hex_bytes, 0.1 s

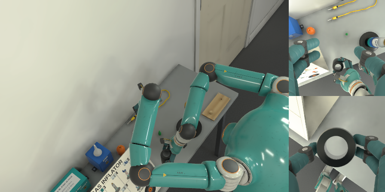R -54 1523 778, -43 90 0, 0 0 100, 53, tips 0 -37 145, 12 33 147, -12 33 146. L -123 1244 869, -17 92 35, 89 0 45, 56, tips 0 37 146, 12 -36 146, -12 -36 147. Base. Camera 1637, -9 80 60, 99 11 0

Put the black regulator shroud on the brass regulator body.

7D687B6D58187F87E1B188008008008008008008008008008008008008008008008D6800800800800800800800800800800800800
